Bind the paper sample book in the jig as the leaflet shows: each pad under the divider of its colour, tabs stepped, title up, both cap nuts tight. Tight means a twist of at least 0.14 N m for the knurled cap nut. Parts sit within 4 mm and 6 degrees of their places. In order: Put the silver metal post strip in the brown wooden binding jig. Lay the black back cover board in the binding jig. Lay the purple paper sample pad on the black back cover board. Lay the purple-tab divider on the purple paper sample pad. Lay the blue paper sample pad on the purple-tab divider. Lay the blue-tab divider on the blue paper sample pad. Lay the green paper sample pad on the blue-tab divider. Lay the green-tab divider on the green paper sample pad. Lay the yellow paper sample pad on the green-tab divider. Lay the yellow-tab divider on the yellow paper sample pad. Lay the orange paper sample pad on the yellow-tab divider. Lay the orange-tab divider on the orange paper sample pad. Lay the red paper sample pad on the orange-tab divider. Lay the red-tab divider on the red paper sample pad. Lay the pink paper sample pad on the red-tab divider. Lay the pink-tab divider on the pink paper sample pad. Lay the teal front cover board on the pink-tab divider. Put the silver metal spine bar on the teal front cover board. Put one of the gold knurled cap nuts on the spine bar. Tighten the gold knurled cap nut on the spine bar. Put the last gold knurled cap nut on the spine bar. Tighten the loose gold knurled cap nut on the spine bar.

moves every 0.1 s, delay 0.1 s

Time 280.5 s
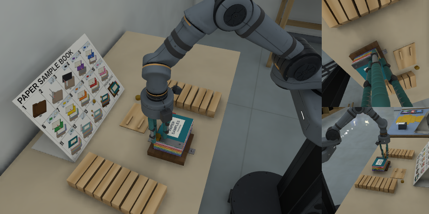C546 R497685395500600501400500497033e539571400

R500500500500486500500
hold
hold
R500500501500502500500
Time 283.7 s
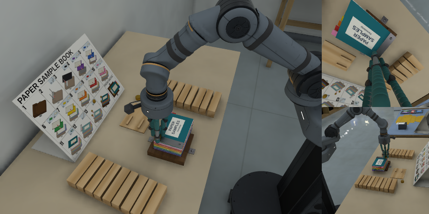C546 R497685395501600500581500441023e542574393

R500500500501507500500
hold
hold
R500500501500501501512
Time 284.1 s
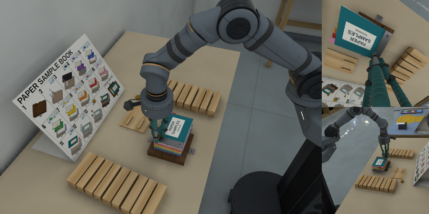C546 R497685395501600501574500432023e542574392

hold
R500500501500500500500
hold
hold
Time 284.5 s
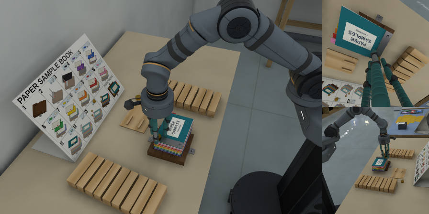C546 R497685395500600501573500432035e542574393

hold
R500492499
R500484500500499500504
R499478504500494500500
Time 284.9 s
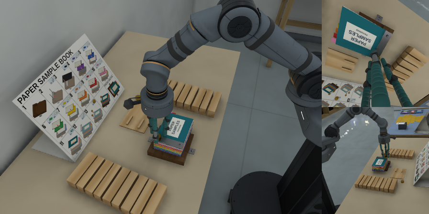C546 R497683395500600501574500432035e543573392

R499477508500488500500
R496482515501481500500
R494491523501474499500
R491499531500467499500
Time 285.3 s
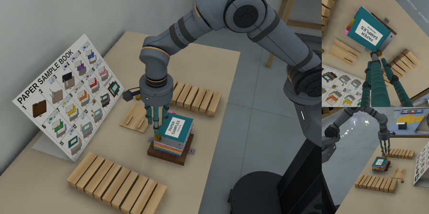C546 R496674400500600502587501450039e545569395

R489505539500462499500
R488507544501457500500
R487507546501454500500
R487507547500453500500
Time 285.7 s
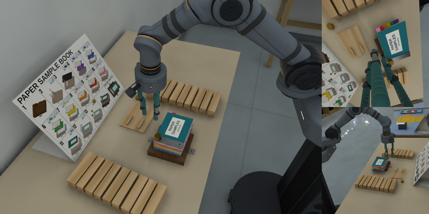C546 R491676417500600502600500508039e541571406

R487508548500452500500
R487508548501452500500
R487507547501453500500
R487507546500454500500
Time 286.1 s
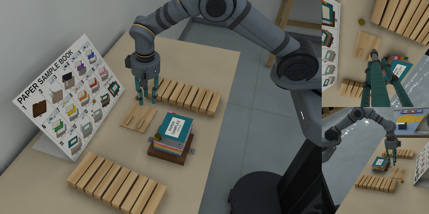C546 R485679437499600502570499571039e537576422

R488507545500455500500
R489508541501459500500
R489509534501464501500
R490513525500471501500
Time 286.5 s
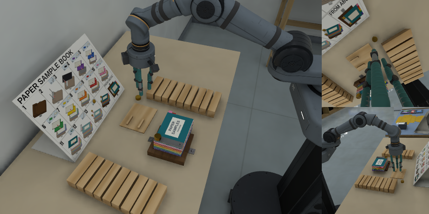C546 R480683456498600502514499599039e534585437

R491517520500477500500
R492521514500484500500
R492523509500490501500
R493521505
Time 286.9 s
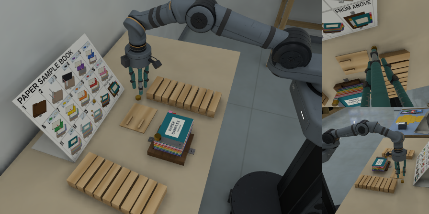C546 R477691464498600500483499599039e532598445

R495516503501499501500
R497509502
hold
hold
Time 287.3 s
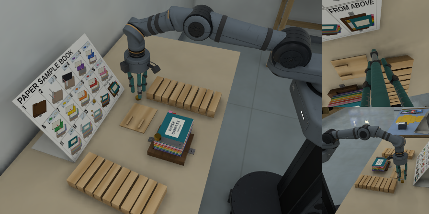C546 R475696465497600501481498598039e530605446

R499499500500500500500
hold
R500500500
hold
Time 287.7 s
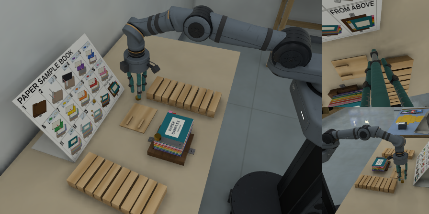C546 R475696465497600501481498598039e530606446

hold
R500502500500498500500
R500504500500496500500
R500506500500493500500
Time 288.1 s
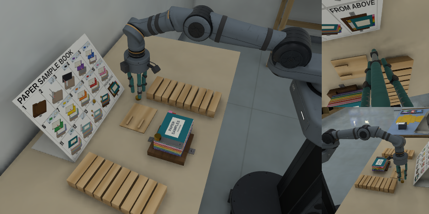C546 R475697465497600501479498598039e530606446

R500507500500492500500
R500509500
R500510500
R500511500500500500500
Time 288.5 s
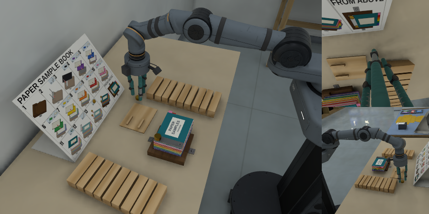C546 R475700465497600501471498596039e530608446

R500510500
R499505500
hold
R500500500
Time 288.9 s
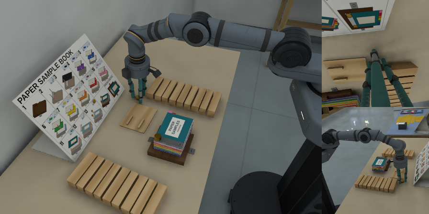C546 R475703465497600501471498596039e530611446

R500500500500500500460
hold
hold
hold
hold
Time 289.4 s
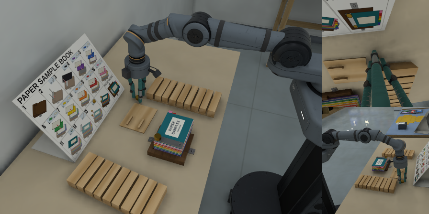C546 R475703465497600501471498596029e530611446

hold
hold
hold
hold
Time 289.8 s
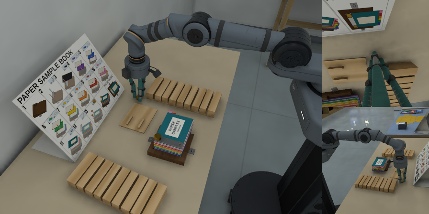C546 R475703465497600501471499596023e530611446

hold
R500492500
R501482499500498500500
R505473493500492500500
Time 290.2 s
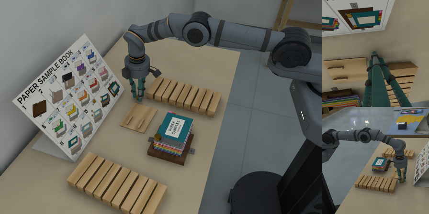C546 R475702465497600501471498596023e530610446

R509469486500484499500
R514473474501475499500
R519481463501468499500
R524485452500462499500
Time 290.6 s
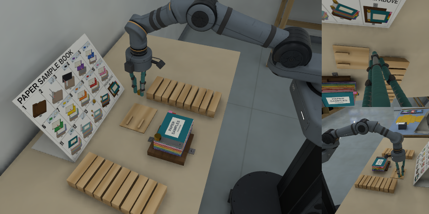C546 R478690459497600501450498587023e532593443

R528485447500458498500
R530486445501456498500
R530486444501455498500
R530486444500455498500
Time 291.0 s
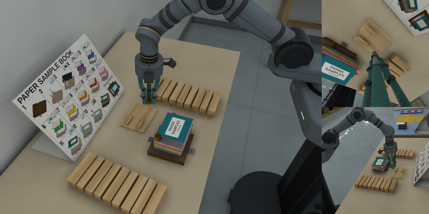C546 R489684437496600500409496542023e538575430

R530486444500455497500
R530487444500455497500
R529487444501455498500
R529487445501456499500
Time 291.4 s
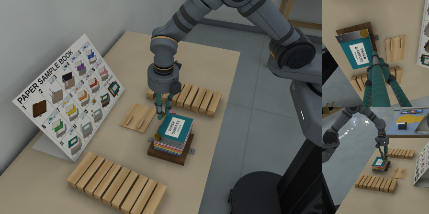C546 R502678413498600500403498475023e547564417

R528488447500458498500e517486469
R524495455500463498500
R518503465500469498500
R513510476500476499500
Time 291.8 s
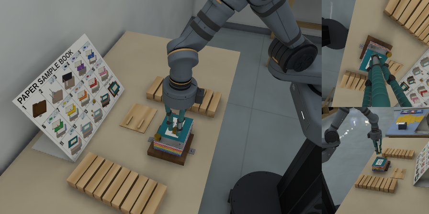C546 R514673391499600500436499423023e554558404

R509513484500483499500
R505514491500490500500
R502513496
R500508499499499500500
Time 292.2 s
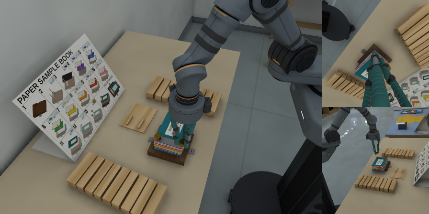C546 R518678383500600500459500409023e553560398

hold
hold
R500500500
hold
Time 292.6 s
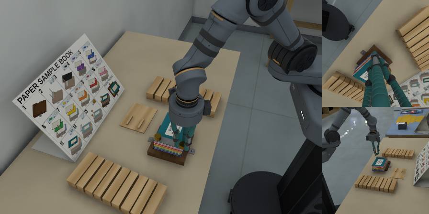C546 R518680383500600500460500408023e552561398

hold
hold
hold
R498501505
R496502510
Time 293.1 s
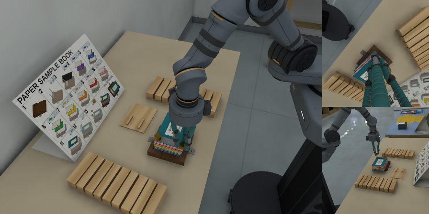C546 R518681383500600500460500408023e552561398

R495503512
R495503511
R497504507
R499504503
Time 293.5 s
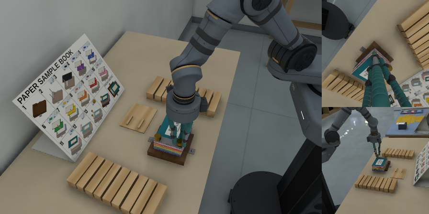C546 R516682388500600499460499408023e550562401

R500503500
hold
hold
hold
R500500501500511500500
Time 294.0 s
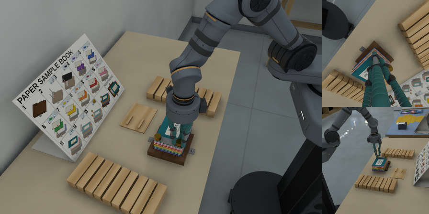C546 R516683388500600500460500408023e550563401

R500500501500531500500
R500501500500545500500
R500502500500549500500
R500502500500550499500
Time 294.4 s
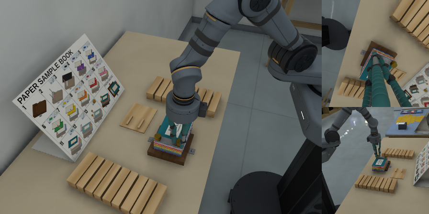C546 R516683388500600500428500431023e549562400

R500501500500550500500
R500502500500550500500
R500501500500550499500
R500501501499550499500
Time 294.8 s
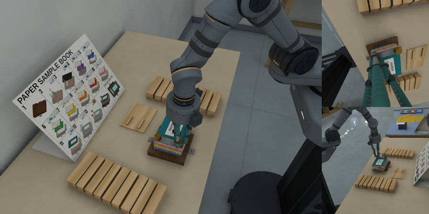C546 R516684388500600500400500499023e549562399

R500501501499550500500
R500501500500550500500
R500501500500550499500
R500501500500550500500
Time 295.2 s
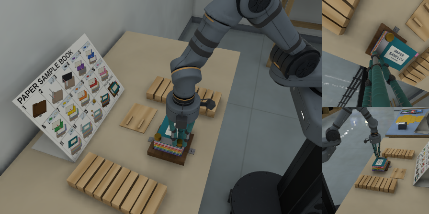C546 R516684388500600500426500568023e549562398

R500501501500551500500
R500501501499550500500
R500501501499550500500
R500501500500550500500
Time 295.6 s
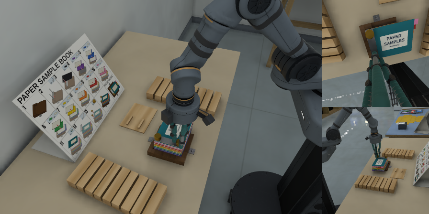C546 R516684388500600499493501600023e548561396

R500501500500550500500
R500501500500550500500
R500501500500550500500
R500501500500550500500
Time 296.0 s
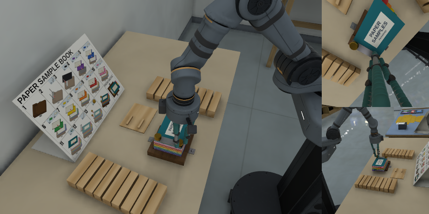C546 R516684388500600499563501578023e549561395

R500501500500550500500
R500501500500550500500
R500500500500550500500
R501501501500550500500
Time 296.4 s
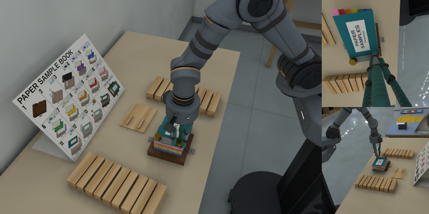C546 R516684388500600499599500514023e549561393

R501501500500550500500
R500501500500550500500
R500501500500550500500
R500501500500550500500
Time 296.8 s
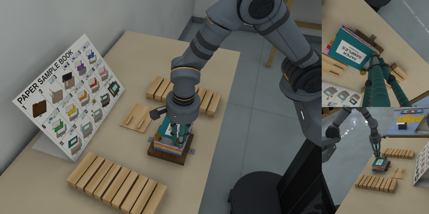C546 R516684388500600499582500443023e550562391

R500501500500545500500
R500501500500527500500
R500501500500509500500
hold
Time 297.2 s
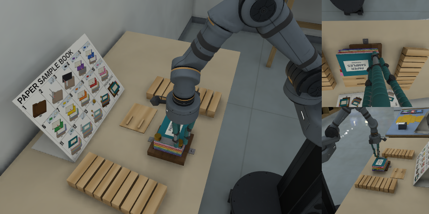C546 R516684388500600500534500406023e551562390

R500501500500500500500
hold
hold
R500501500500499500510
R500501500500495500500
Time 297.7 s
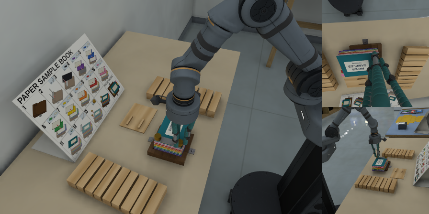C546 R516684388500600500533500405023e551563390

R500501500500476500500
R500500500500456500500
R500499500500448500500
R500500500500447500500
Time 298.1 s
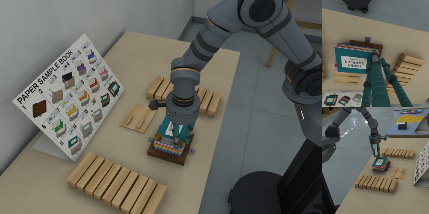C546 R516684388500600500563500422033e550562390

R500500500500446500500
R500500500500446500500
R500500500500446500500
R500500500500447500500
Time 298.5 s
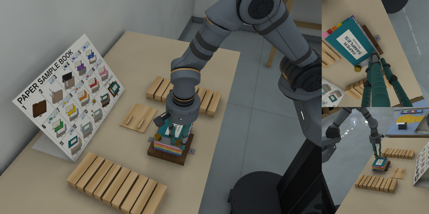C546 R516684388500600500600500491033e549562392

R500500500499447500500
R500500500499447500500
R500500500500446500500
R500500500500446500500
